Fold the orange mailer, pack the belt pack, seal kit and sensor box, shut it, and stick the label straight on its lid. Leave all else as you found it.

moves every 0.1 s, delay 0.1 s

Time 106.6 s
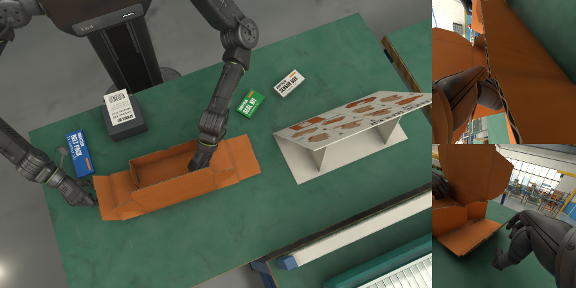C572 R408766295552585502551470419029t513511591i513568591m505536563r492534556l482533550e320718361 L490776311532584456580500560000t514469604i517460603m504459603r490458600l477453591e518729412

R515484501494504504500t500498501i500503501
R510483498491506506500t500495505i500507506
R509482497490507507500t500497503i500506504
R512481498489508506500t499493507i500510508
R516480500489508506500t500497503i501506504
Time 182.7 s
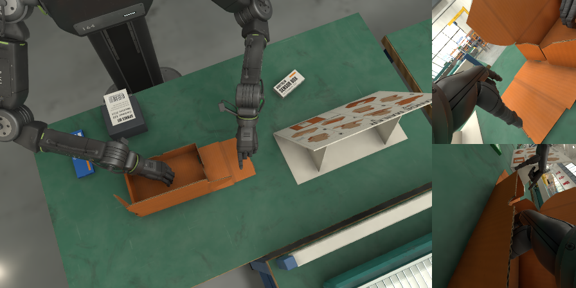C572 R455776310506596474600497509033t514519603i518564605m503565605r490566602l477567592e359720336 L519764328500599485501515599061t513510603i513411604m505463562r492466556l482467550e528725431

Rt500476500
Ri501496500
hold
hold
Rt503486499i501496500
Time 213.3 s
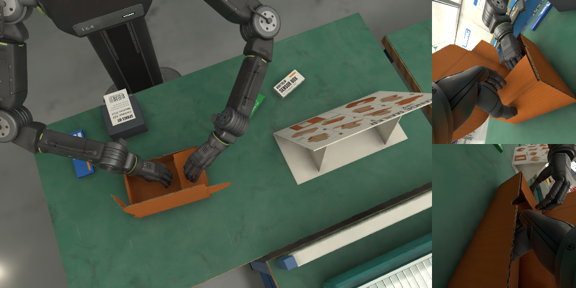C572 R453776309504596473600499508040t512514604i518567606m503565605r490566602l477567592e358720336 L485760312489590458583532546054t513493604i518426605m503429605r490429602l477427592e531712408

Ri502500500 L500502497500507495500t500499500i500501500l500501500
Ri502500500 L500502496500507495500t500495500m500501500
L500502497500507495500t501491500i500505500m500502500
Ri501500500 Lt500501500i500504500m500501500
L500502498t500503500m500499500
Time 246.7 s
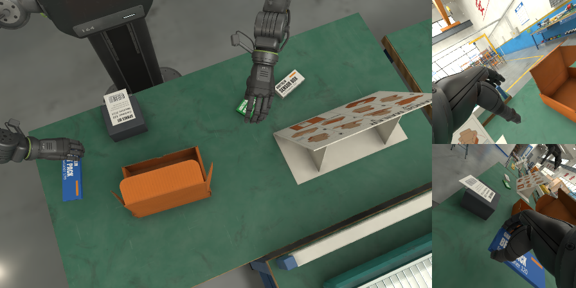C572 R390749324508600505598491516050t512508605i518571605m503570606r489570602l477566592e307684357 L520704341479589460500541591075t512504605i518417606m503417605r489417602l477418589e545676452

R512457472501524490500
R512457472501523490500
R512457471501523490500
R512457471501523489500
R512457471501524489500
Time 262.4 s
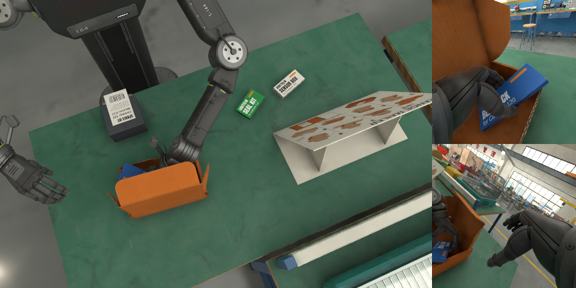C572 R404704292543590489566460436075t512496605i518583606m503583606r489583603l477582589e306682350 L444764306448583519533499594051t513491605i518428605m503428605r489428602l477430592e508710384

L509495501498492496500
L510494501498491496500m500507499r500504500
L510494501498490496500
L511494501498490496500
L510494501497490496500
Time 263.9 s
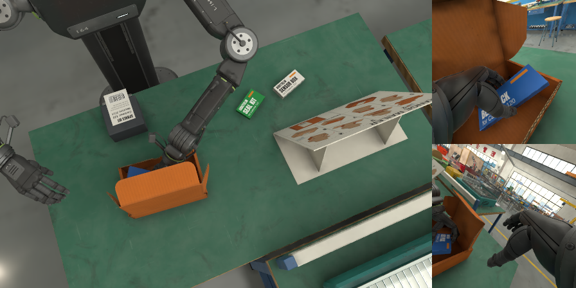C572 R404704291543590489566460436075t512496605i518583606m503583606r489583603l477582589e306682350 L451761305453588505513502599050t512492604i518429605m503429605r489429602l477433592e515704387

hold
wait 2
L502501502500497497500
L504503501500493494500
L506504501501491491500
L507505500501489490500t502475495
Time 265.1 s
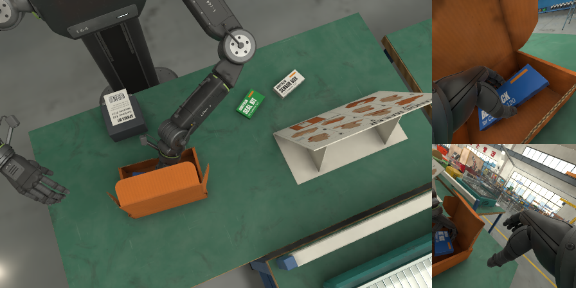C572 R404704291543590489566460436075t512496605i518583606m503583606r489583603l477582589e306682350 L455765305469595499494499600050t512491604i518429605m503429605r489429602l477433592e514706387

L507505500500489488500
L505506500501490488500
L504507500501491489500
L503508500501491489500
L502509500501492489500
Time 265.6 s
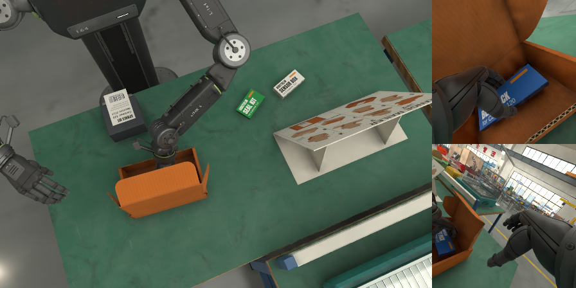C572 R404704291543590488566460436075t512496605i518583606m503583606r489583603l477582589e306682350 L457767304484599497481500598050t512491604i518429605m503429605r489429602l477433592e510708385

L501509500501493489500
L500510500500494490500
L501512501500496493500
L500513501500497496500
L501511501
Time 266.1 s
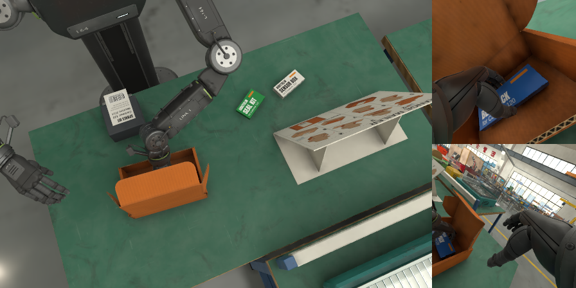C572 R404704291543590488566460436075t512496605i518583606m503583606r489583603l477582589e306682350 L458772304497600497472502596050t512491604i518429605m503429605r489429602l477433592e505710382

Le496500498
hold
hold
hold
hold
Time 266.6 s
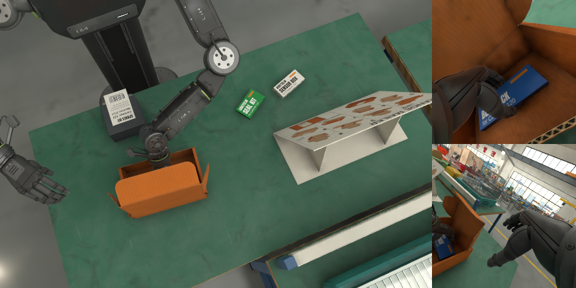C572 R404704291543590488566460436075t512496605i518583606m503583606r489583603l477582589e306682350 L458774304498600497471502596050t512491604i518429605m503429605r489429602l477433592e503710381

Lt501481498i499511499m500505500r501503500
Lt500494500i500504500m500502500r500501500
Lt500501500i500499500m500499500r500499500
Lt500501500r500498500l500498500
Lt500501500i500498500m500498500r500498500l500497500
Lt500501500i500498500m500497500r500497500l500498500
Lt500506500i500494500m500494500r500494500l500493499
Lt500508500i500492500m500493500r500493500l500490498
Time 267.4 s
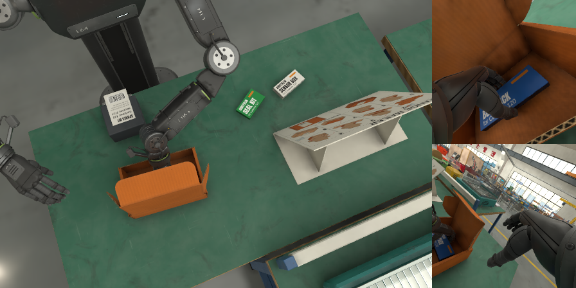C572 R404704291543590489566460436075t512496605i518583606m503583606r489583603l477582589e306682350 L458774304498600497471502596056t512495604i518426605m503426605r489426602l477430592e503710381

Lt500506500i500495500m500496500r500496500
Lt500502500i500499500l500496498
L500497502
L500486504498500499500
L499471506496500499500
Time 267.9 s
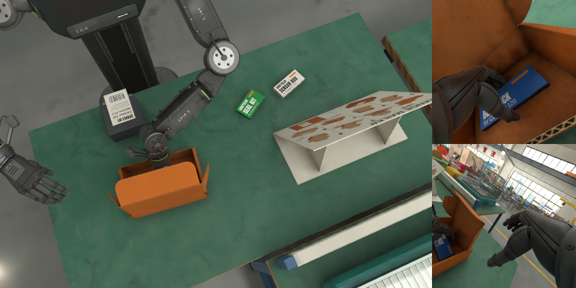C572 R404704291543590489566460436075t512496605i518583606m503583606r489583603l477582589e306682350 L458774304498600497471502596069t512502604i518420606m503420605r489420602l478422591e503710381

L499453512492502498500l499497499
L501441519488504497500e528480510
L506437527485509497500e538478519
L513441535483513497500r500499500e545477529
L523451544484514499500e551480543
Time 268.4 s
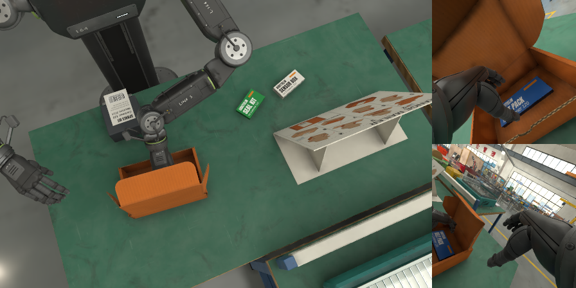C572 R404704291543590489566460436075t512496605i518583606m503583606r489583603l477582589e306682350 L458758308500599486475513596069t512501604i518420606m503420605r489420602l477420590e511705384

L531463551486511501500t500501500i500499500m500499500l500499500e552483555
L539483557492504504500
L544500560497497506500i500499500r500499500l500499499
L546514561501491508500i500499500m500499500
L548520560503488509500t500501500i500499500m500498500r500498500l500497499e527497570
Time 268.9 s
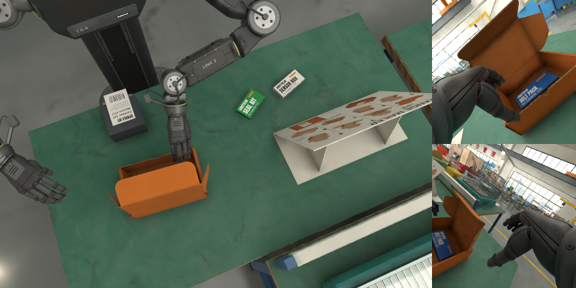C572 R404704292543590489566460436075t512496605i518583606m503583606r489583603l477582589e306682350 L470745326497595470485529595071t512502604i518419606m503419605r489419602l477420590e530700404

L548523560504486509500e523492570
L549524560504486509500t501502500i500499500e518487570
L549524561504486509500l499498499
L549524561504486509500i500499500m500499500r500499500l499498499
L548523560504485509500i500499500
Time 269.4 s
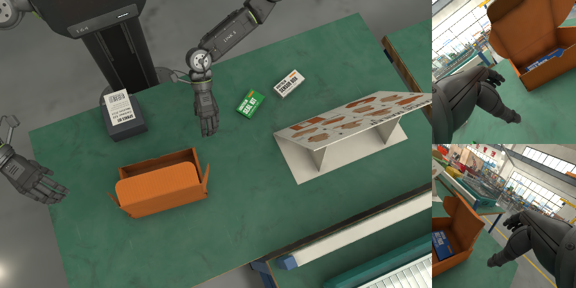C572 R404704292543590489566460436075t512496605i518583606m503583606r489583603l477582589e306682350 L490754351489596473464521591075t513505604i518417606m503418605r489417602l477418589e538697432

L549522559505485509500t500501500i500499500m500498500r500498500
L551521557506483508500i500499500
L553518554507482507500i500499500l500498499
L554513545509479504500
L553507533511478501500
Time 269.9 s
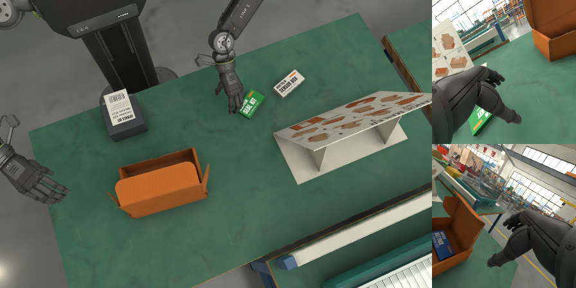C572 R404704292543590488566460436075t512496605i518583606m503583606r489583603l477582589e306682350 L507762371484596476445511583078t513506604i518416605m503416605r489415602l477417589e539687456

L547499516513477497500
L541492502514478494500
L533488493514480493500
L527487490513483493500
L517490492509488495500
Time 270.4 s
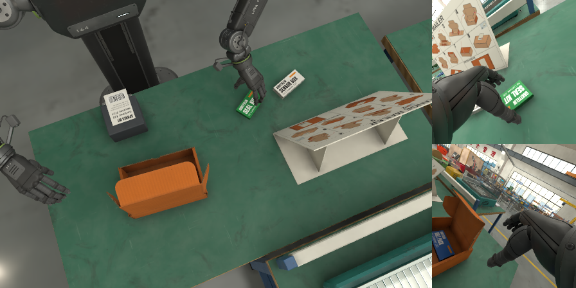C572 R404704292543590488566460436075t512496605i518583606m503583606r489583603l477582589e306683350 L526762378493599489422501563078t513506604i518415605m503416605r489415602l477417588e538683459

L509494495
hold
hold
hold
hold
hold
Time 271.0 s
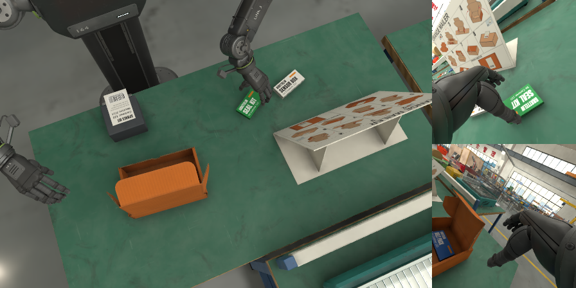C572 R404704292543590488566460436075t512496605i518583606m503583606r489583603l477582589e306682350 L530760376497600495417500556078t513506604i518415605m503416605r489415602l477417588e539684455

hold
hold
L499500500
hold
hold
L499499501
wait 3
L499511501i500501500
L499522500t500499500i500502500m500502500r500501500l499500500
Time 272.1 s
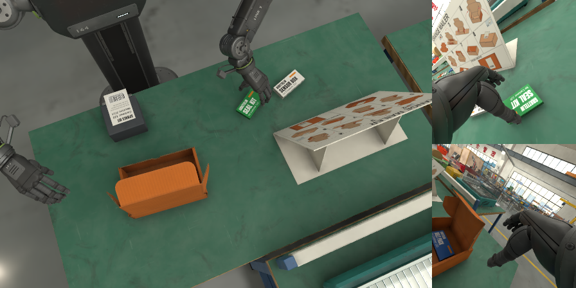C572 R404704292543590488566460436075t512496605i518583606m503583606r489583603l477582589e306682350 L530760376497600495417500556078t513506604i518415605m503416605r489415602l477417588e539685455

L499531500500501500500t500494501m500501500e501511487
L499532500t500498500i500501500m500502500r500502500l500501500
L499531500t500496501i500502500r500502500
L499527501t500490501i500506501m500503500
L499519501t500498500i500501500m500501500
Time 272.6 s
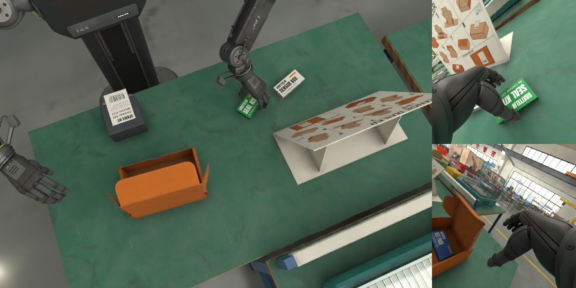C572 R404704292543590488566460436075t512496605i518583606m503583606r489583603l477582589e306682350 L529772376497600495418500557070t513501605i518419606m503418605r489417602l477420590e539688451

Lt500504499i500498500
Li500497499
Lt500501500i500501500m500503500r500502500l499504502
Lt500493500i500508500m500508500r500508500l499509502
Lt500489500i500511500m500512500r500512500l500512501
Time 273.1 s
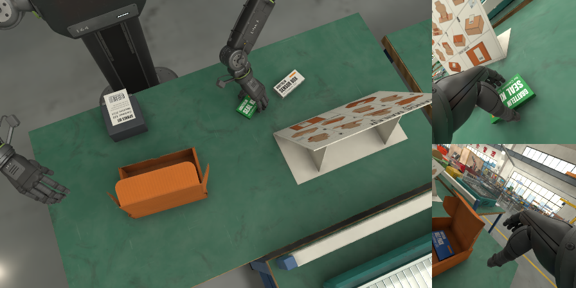C572 R404704292543590488566460436075t512496605i518583606m503583606r489583603l477582589e306682350 L529775376497600495418500557069t513501605i518420606m503420605r489419602l477423591e539691449

Li500510500m500512500r500512500l500504500
Lt500495500i500509500m500505500r500506500
Lt500493500i500501500m500500499r501500500
Lt500481499i500503500m500501499r500501500
Lt501473497i500508499m500504499
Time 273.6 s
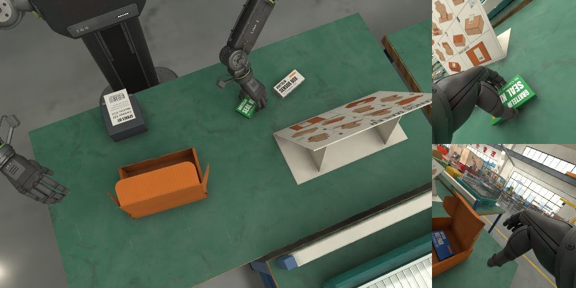C572 R404704292543590488566460436075t512496605i518583606m503583606r489583603l477582589e306682350 L529775376497600495418500557055t513497605i518429606m503429606r489430602l477430592e539691449

L500497501t501476497i499511499m500506499
L500486501t500476496i499514499m501509499l500503500
L500472501m501510499
L500460501i500514499
L499455501m500509499
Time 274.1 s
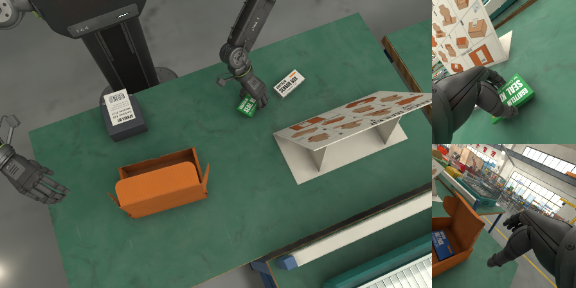C572 R404704292543590488566460436075t512496605i518583606m503583606r489583603l477582589e306682350 L529771376497600495418500557052t514493605i517428605m503428605r489428602l477432592e539689451

L499465501
hold
hold
hold
hold
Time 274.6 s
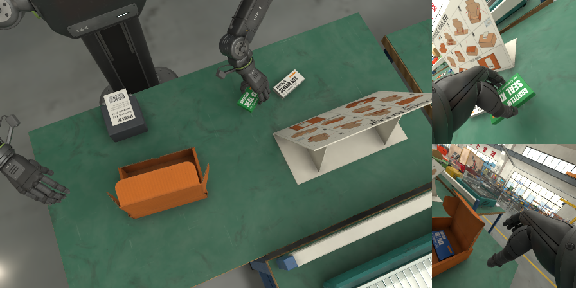C572 R404704292543590488566460436075t512496605i518583606m503583606r489583603l477582589e306682350 L529760376497600495418500557052t514493605i517428605m503428605r489428602l477432592e539684455

hold
L487493490498505499500
L474488478497511498500
L461482465495517497500t499477497r501503499
L453479459494520497500
L449478456494522497500e501516462
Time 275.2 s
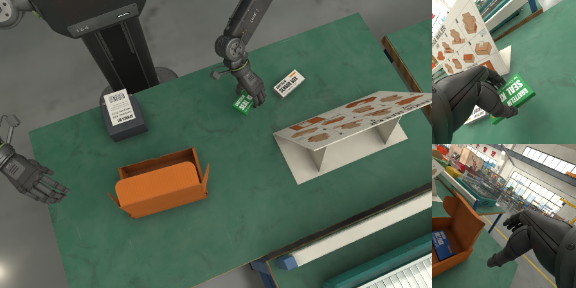C572 R404704292543590488566460436075t512496605i518583606m503583606r489583603l477582589e306682350 L524758371498600493423503564052t513493605i517428605m503428605r489428602l477432592e540686451

L448477454493522497500e500514457
L447479454493522497500
L446481454493522497500
L445484455493522497500
L444486455493522497500e489515448
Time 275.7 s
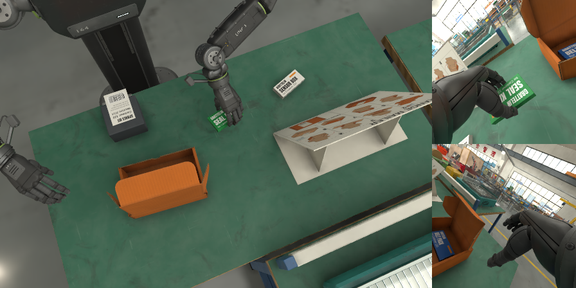C572 R404704292543590488566460436075t512496605i518583606m503583606r489583603l477582589e306682350 L504750352499599485445512583052t513493605i517428605m503428605r490428602l477432592e540692435

L443489455493521497500e486513446
L443491455493521497500
L442494456493521497500
L442497456493520497500
L443500456495518497500e472511447
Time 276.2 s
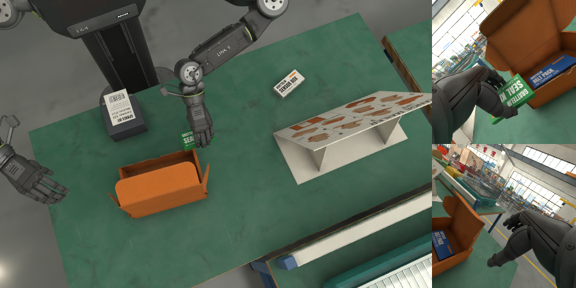C572 R404704292543590488566460436075t512496605i518583606m503583606r489583603l477582589e306682350 L482746334498597477471521593052t513493605i518428605m503428605r490428602l477432592e535698415

L446504456497514498500e468509447
L454512458501506499500e464509448
L463520460506498501500
L472526464509491502500
L480530469512488502500
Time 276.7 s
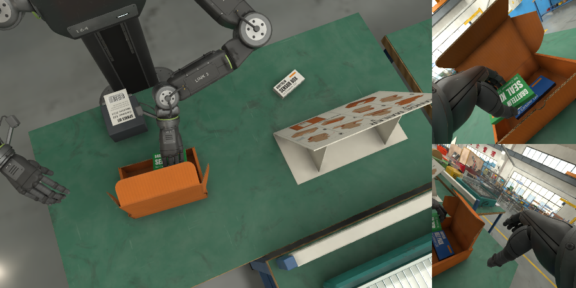C572 R404704291543590488566460436075t512496605i518583606m503583606r489583603l477582589e306682350 L463748316497597476487523596052t513493605i518428605m503428605r490428602l477432592e522702394

L487534474513488502500
L494537478513490503500
L499537482512494503500
L502535487510497503500
L503530492e485507493
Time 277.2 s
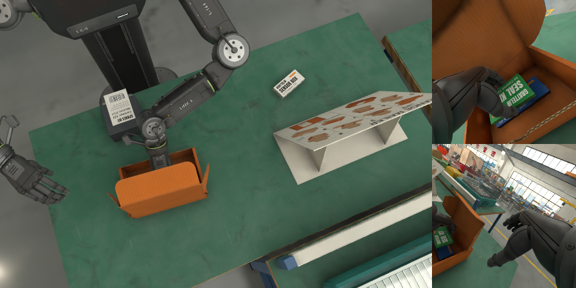C572 R404704291543590488566460436075t512496605i518583606m503583606r489583603l477582589e306682350 L457762306496600492473506596052t513493605i518428605m503428605r490428602l477432592e509707383

L502524496504499501500
L501515499
hold
Lt500476496i500513499r499504500
hold
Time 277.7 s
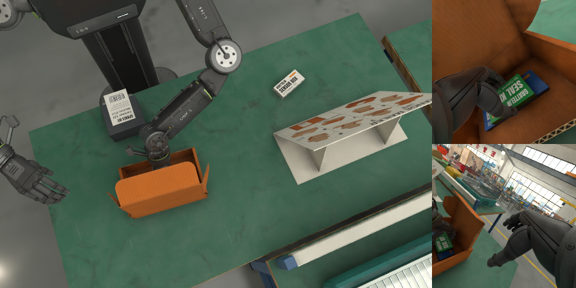C572 R404704291543590488566460436075t512496605i518583606m503583606r489583603l477582589e306682350 L458771304495600499472500596052t513493605i518428605m503428605r490428602l477432592e504709381

hold
hold
hold
L501499501
hold
L502499501
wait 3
Lt500482498i500510499m501506499r501503500
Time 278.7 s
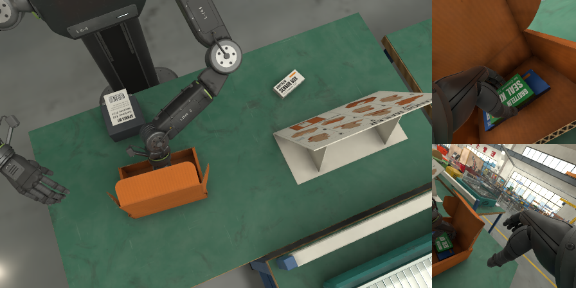C572 R404704291543590489566460436075t512496605i518583606m503583606r489583603l477582589e306682350 L458771303495600499472500596052t513493605i518428605m503428605r489428602l477432592e504710381

Lt500494500i500503500m500502500r500501500
Lt500501500i500499500m500499500r500499500l500499500
Lt500501500i500498500r500498500l500498500
Lt500501500i500498500m500498500r500498500l500497500
Lt500501500i500498500m500497500r500497500l500497500
Lt500505500i500495500m500494500r500494500l500494500
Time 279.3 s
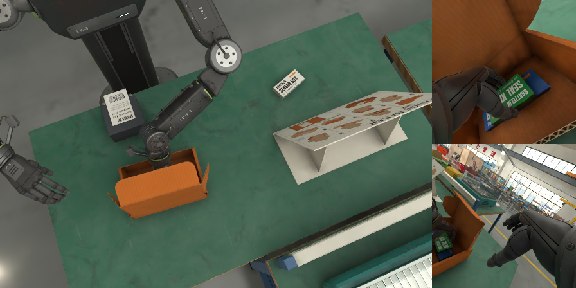C572 R404704291543590489566460436075t512496605i518583606m503583606r489583603l477582589e306682350 L458771303495600499472500596057t513496605i518427605m503427605r489427602l477431592e505710381

Lt500506500i500493500m500494500r500493500l500490498
Li500495500
Ll500495498
L500497502499500500500r501499500
L499487504498500500500
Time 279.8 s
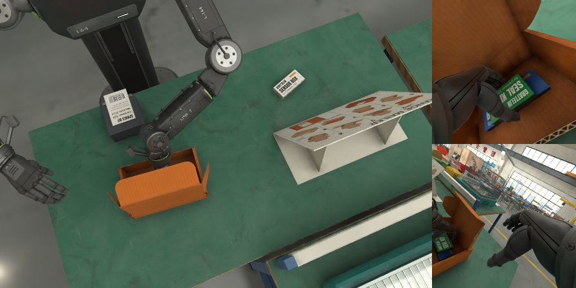C572 R404704291543590489566460436075t512496605i518583606m503583606r489583603l477582589e306682350 L458771303495600499472500596070t513502605i518419605m503420605r489419602l477419590e505710381

L499474507495501499500
L500458515491503498500
L502448522487505497500e529484514
L508445530484510497500e538481523
L514447535483513497500e544479531
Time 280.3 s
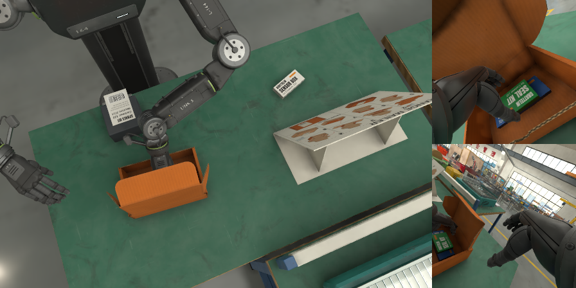C572 R404704291543590489566460436075t512496605i518583606m503583606r489583603l477582589e306682350 L458758307497599489475510596070t513502605i518419605m503420605r490419602l477418589e510707384

L522456543485514499500
L529467550489512501500
L536484555494506503500
L541499557499500505500
L543511558502495506500e532493566
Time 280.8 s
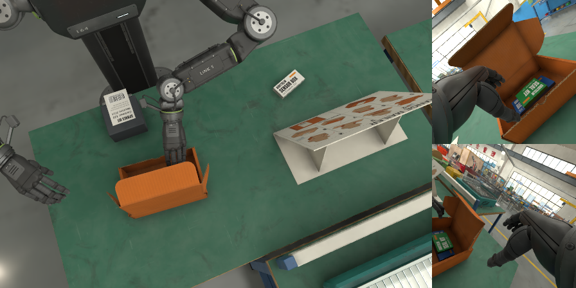C572 R404704292543590489566460436075t512496605i518583606m503583606r489583603l477582589e306682350 L466745322495596473489526596070t513502605i518419605m503420605r490419602l477418589e527701400

L544517559504493507500e527490568
L545519559505492507500e522487569
L545520559505491508500e518484570
L545520558505491508500
L544520558505491508500
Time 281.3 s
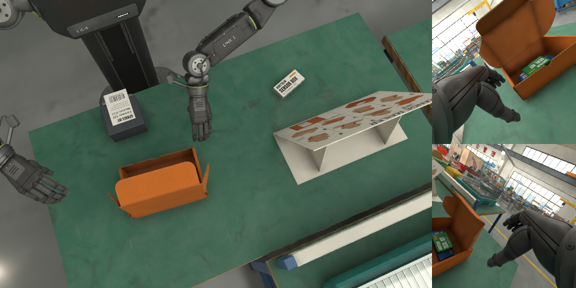C572 R404704292543590489566460436075t512496605i518583606m503583606r489583603l477582589e306682350 L484751346488596476477520595070t513502605i518419605m503420605r490419602l477418589e538697427

L544520557505491507500
L544520558506491507500
L544520558506491507500
L545519558505491507500
L546519557505491507500
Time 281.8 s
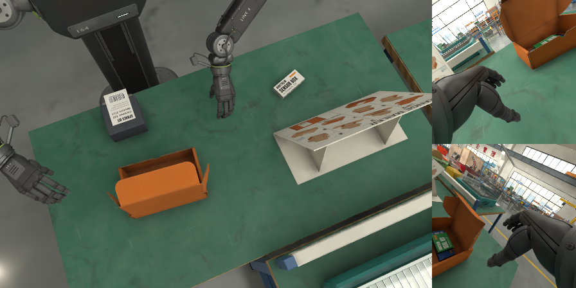C572 R404704292543590488566460436075t512496605i518583606m503583606r489583603l477582589e306683350 L501759368480596481464511593070t513502605i518419605m503420605r490419602l477418589e539687453

L547518555505491506500
L551516552506491505500
L554513549506490504500
L559509543506490502500
L562505536506489499500
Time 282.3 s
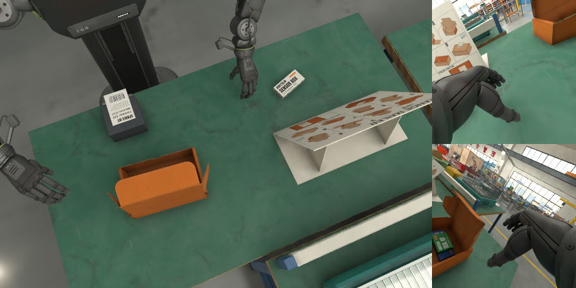C572 R404704292543590488566460436075t512496605i518583606m503583606r489583603l477582589e306683350 L518765386475596484454503589070t513502605i518419605m503420605r490419602l477418589e535675469

L566499526506489496500
L569493516507489493500
L570488506507489491500
L569485500507489489500
L564484496506490489500
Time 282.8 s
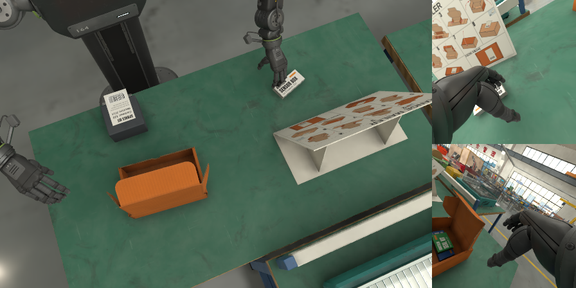C572 R404704292543590488566460436075t512496605i518583606m503583606r489583603l477582589e306683350 L546764397483598490440498580070t513502605i518419605m503420605r490419602l477418589e533668472

L556486495505491490500
L538490497503494493500
L521494498
hold
hold
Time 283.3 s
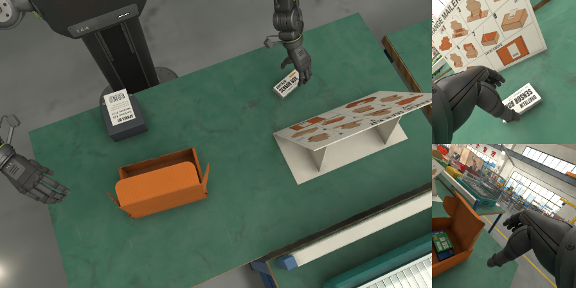C572 R404704292543590488566460436075t512496605i518583606m503583606r489583603l477582589e306683350 L564761396493600494433500574070t513502605i518419605m503420605r490419602l477418589e535667469

hold
L500499501
L500501501r500501500l500501500
L499510501t500495501i500502500m500501500
L499521500t500498500r500502500l500501500
L499529499t500496500
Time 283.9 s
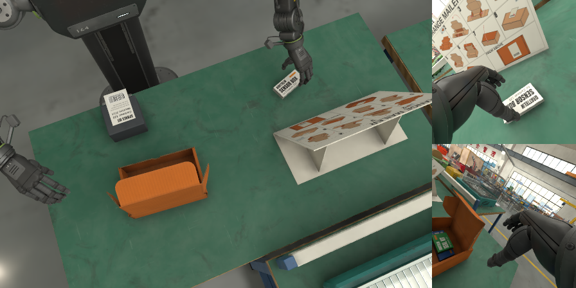C572 R404704292543590488566460436075t512496605i518583606m503583606r489583603l477582589e306683350 L564762396494600494433500574067t513500605i518421605m503420605r490419602l477420589e535668469

L499532500t500490501i500505501m500503500r500502500l500501501
L499531500t500501500i500501500m500501500
L499527500t500495500i500504500m500502500
L499519500t500504499i500499499m501500500l499500500
Lt500498500i500501500m500502500l500501500
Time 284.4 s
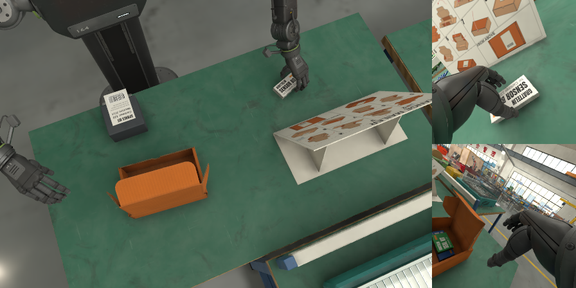C572 R404704292543590488566460436075t512496605i518583606m503583606r489583603l477582589e306683350 L564772395494600494433500574060t513496605i518424606m503422605r490421602l477420590e536676466

L499504501t500504500i500498500m500499500
Lt500500499i500503500m500503500r500503500l500503501
Lt500494500i500508500m500508500r500509500l499507501
Lt500491500i500511500m500512500r500512500l499511500
Lt500489500i500511500m500512500r500512500l499509499
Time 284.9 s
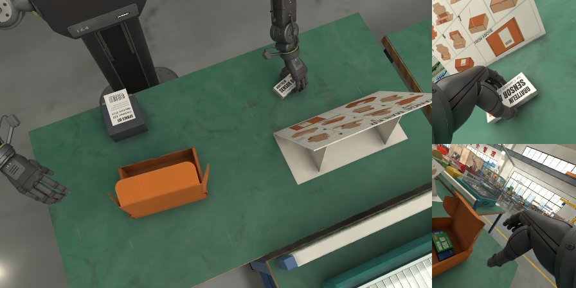C572 R404704292543590488566460436075t512496605i518583606m503583606r489583603l477582589e306683350 L564775395494600494433500574056t513495605i518427606m503426605r490425602l478427592e537678465

Lt500499500i500500499m500505500r500505500
Lt500496499i500501499m500500499r499500500l500500499
Lt500485498i500505499m500501499r500501500
Lt501476496i500511499m500504499
L499497501t501476496i500512499m500506499r500503500
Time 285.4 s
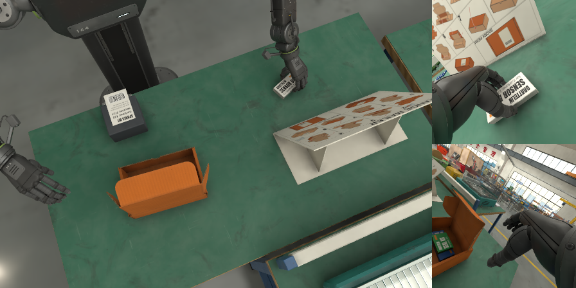C572 R404704292543590488566460436075t512496605i518583606m503583606r489583603l477582589e306683350 L564775395494600494433500574046t513491604i518432605m503432605r489433602l477436591e537678465

L499485500t500475495i499516498m500509498l500501500
L499471500m501510498l500503500
L499459500
L499455501m501508498r501504499
L499465501
